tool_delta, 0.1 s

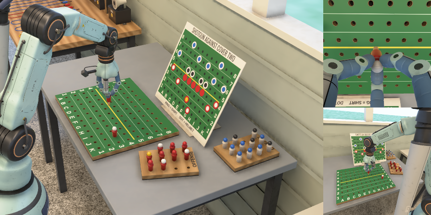R -204 956 1569, 0 100 2, 4 -2 100, 8, tips 0 -12 145, 10 6 145, -11 6 145. Base. Camera 1092, 0 55 84, 100 -1 0

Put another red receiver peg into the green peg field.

R536540502499501500512t500523485i470483475m530483475
